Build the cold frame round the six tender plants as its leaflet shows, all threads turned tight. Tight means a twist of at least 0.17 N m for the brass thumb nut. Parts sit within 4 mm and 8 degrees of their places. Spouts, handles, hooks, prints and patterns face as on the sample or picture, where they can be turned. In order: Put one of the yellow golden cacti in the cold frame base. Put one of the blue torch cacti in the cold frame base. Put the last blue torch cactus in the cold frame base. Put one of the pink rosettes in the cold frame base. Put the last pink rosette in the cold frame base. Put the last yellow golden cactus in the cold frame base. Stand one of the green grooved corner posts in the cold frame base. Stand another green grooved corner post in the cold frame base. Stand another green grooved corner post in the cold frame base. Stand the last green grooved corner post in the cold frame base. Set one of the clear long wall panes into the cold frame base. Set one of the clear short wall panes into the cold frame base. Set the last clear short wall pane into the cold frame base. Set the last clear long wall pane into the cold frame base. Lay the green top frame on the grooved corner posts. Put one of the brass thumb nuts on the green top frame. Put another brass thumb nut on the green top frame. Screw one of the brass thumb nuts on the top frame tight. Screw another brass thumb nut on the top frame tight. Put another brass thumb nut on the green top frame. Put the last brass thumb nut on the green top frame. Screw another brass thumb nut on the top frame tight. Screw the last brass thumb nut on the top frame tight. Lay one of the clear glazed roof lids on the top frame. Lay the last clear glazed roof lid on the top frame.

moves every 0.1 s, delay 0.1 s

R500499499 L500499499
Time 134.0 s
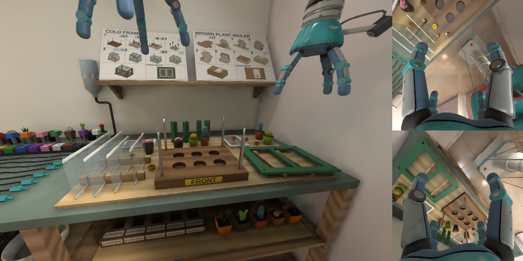C517 R561499330500600500403500476126t500427623i572500623m500572623r428500623e621456289 L476479310500600500597500523126t500573623i573500623m500427623r427500623e417437270

Re500495498
Re499487496
Re499482494
Re498481494
Re497482494
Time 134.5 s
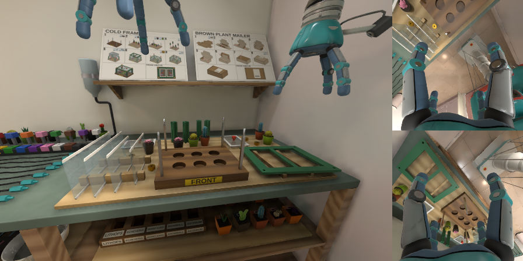C517 R561499330500600500403500477126t500427623i572500623m500572623r428500623e621451288 L476479310500600500597500523126t500573623i573500623m500427623r427500623e417437270

Re497482494
Re497483494
Re495483495
Re494483495
Re494482494
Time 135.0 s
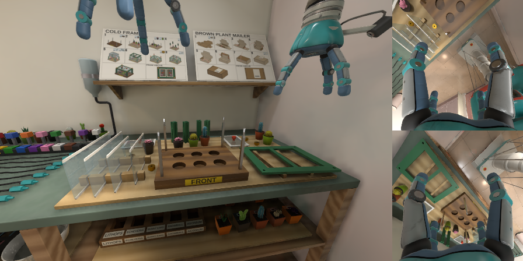C517 R561499330500600500403500477126t500427623i572500623m500572623r428500623e619441285 L476479310500600500597500523126t500573623i573500623m500427623r427500623e417437270

Re493482494
Re492482494
Re491482494
Re490481494
Re489481494
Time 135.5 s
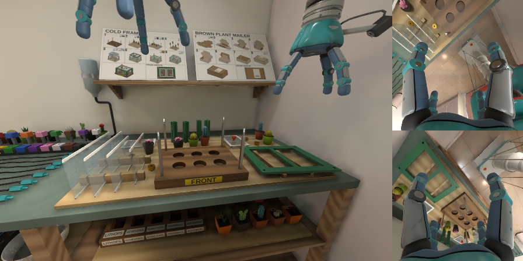C517 R561499330500600500403500477126t500427623i572500623m500572623r428500623e615431282 L476479310500600500597500523126t500573623i573500623m500427623r427500623e417437270

Re488482495
hold
hold
R500499499
hold
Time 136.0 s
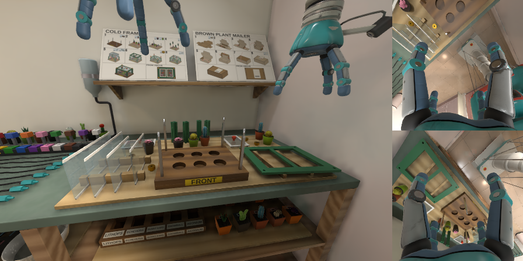C517 R561499330500600500403500477126t500427623i572500623m500572623r428500623e610425280 L476479310500600500597500523126t500573623i573500623m500427623r427500623e417437270

L500498499
B500500501
B501500507
B502500518
B502500532
R499498499 B503501544
R498498500 L499499499 B504503552
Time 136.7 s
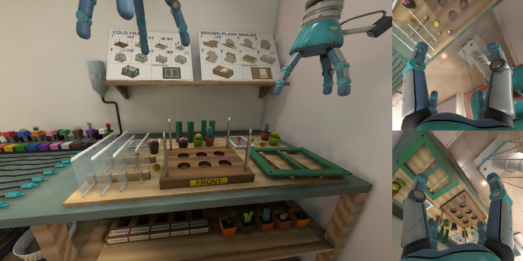C517 R561499330500600500403500477126t500427623i572500623m500572623r428500623e610425282 L476479310500600500597500523126t500573623i573500623m500427623r427500623e416437269

B505504560
B506506567
L499499499 B506508570
B506510568
B507513568
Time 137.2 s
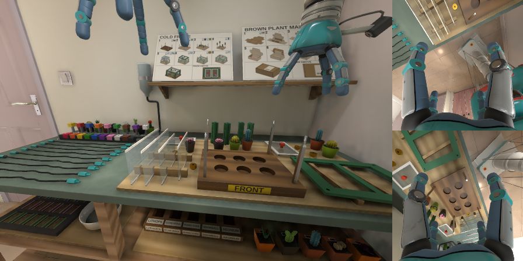C517 R561499330500600500403500477126t500427623i572500623m500572623r428500623e610425280 L476479310500600500597500523126t500573623i573500623m500427623r427500623e417437270

B508515568
R499499500500499500500 B508518564
L499499500 B508520559
B508522551
B508525538
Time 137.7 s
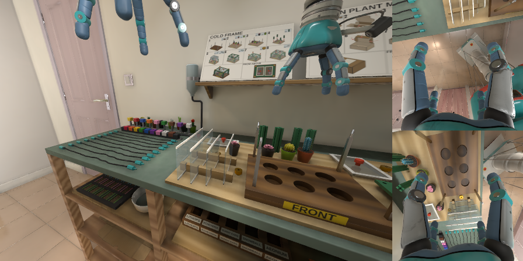C517 R561499330500600500403500476126t500427623i572500623m500572623r428500623e610425280 L476479310500600500597500524126t500573623i573500623m500427623r427500623e416437270

B507526526
L501499500 B505528513
R502499498 L502498499 B503529504
hold
B503530493
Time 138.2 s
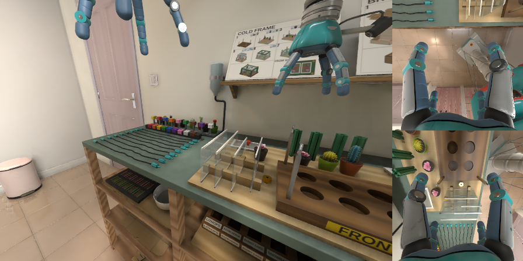C518 R561499330500600499403500476126t500427623i572500623m500572623r428500623e610425280 L476479310500600500597500523126t500573623i573500623m500427623r427500623e417437270

R500499500500501500500 L500499500 B507530482
R500500501 B510529464
R501499499 B513529442
L503498497 B516528424
R502498498 B519525414
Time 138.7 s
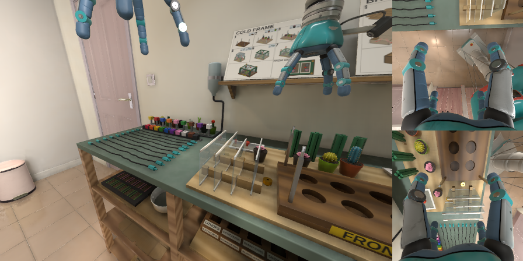C517 R561499329500600499403500477126t500427623i572500623m500572623r428500623e611425280 L476479310501600500597499524126t500573623i573500623m500427623r427500623e417437270

R501500501 B522523406
R501500501 L500500502 B524521397
B525518393
B526514395
L501499500 B527511396
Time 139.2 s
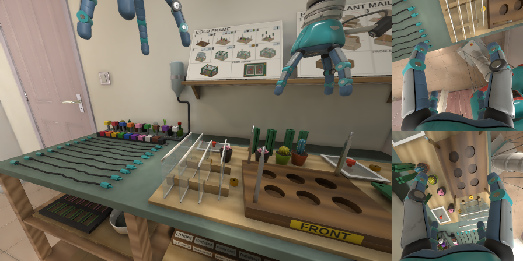C517 R562499329500600500403500477126t500427623i572500623m500572623r428500623e611425280 L476479310500600500597500523126t500573623i573500623m500427623r427500623e417437271

L501500501500501500500 B527509395
R501499500 B527506397
B526503406
B524500419
L499499501 B521498433
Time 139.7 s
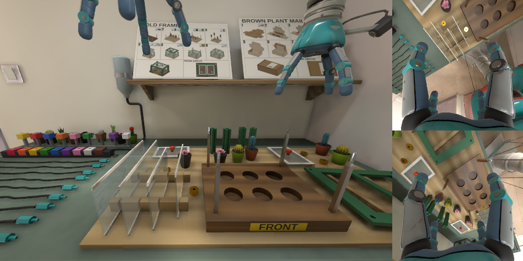C517 R562499329500600500403500477126t500427623i572500623m500572623r428500623e611425280 L477479310500600500597500523126t500573623i573500623m500427623r427500623e417437271

R500499500 B517496449
R499499500 L499498499500499500500 B513494466
B509492482
B505491495
R499498498 L499499497
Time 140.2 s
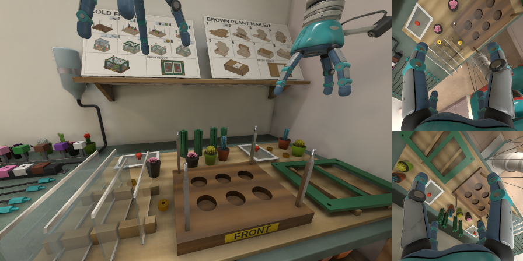C517 R562499329500600500403500477126t500427623i572500623m500572623r428500623e611425280 L476479310500600500597500523126t500573623i573500623m500427623r427500623e417437271

hold
R500498499
hold
hold
hold
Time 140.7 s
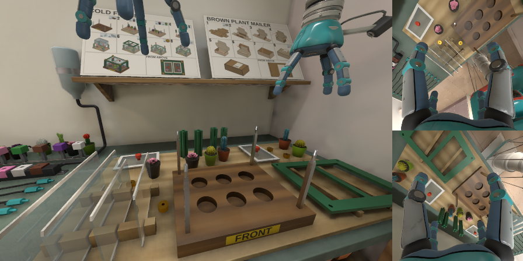C517 R561499330500600500403500477126t500427623i572500623m500572623r428500623e611425280 L476479310500600500597500523126t500573623i573500623m500427623r427500623e417437270

hold
hold
hold
R494503502500498500500t500507500i493500500m500493500r507500500e497504507 B500500500
R486509505500495500500t500512500i488500500m500488500r512500500e493509514
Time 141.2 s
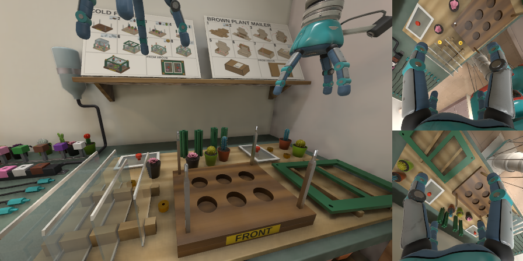C517 R561499330500600500403500477126t500427623i572500623m500572623r428500623e611425280 L476479310500600500597500523126t500573623i573500623m500427623r427500623e417437270

R476517510500491500500t500511500i489500500m500489500r511500500e486514524
R466522514500486500500t500509499i490500499m500490499r510500499e476514529
R459527517501481500500t500506500i490500500m500490500r510500500
R456530519501476500500t500505500i489500500m500489500r511500500
R455530521500475500500t500505500i488500500m500488500r512500500
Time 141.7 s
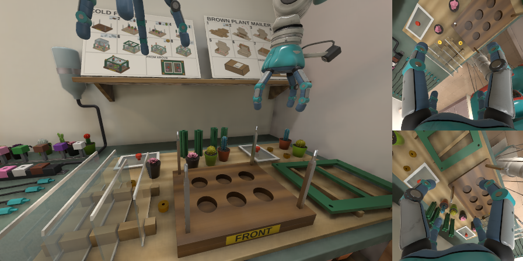C517 R547509336500600500410500457100t500443623i556500623m500556623r444500623e600431293 L476479310500600500597500523126t500573623i573500623m500427623r427500623e417437270

R456530523500475500500t500506500i489500500m500489500r511500500
R457529526501472501500t500508500i489500500m500489500r511500500
R458528527501469501500t500508500i495500500m500495500r505500500
R462530525501469500500t500509500i495500500m500495500r505500500
R468532521501471500500t500508500i496500500m500496500r504500500
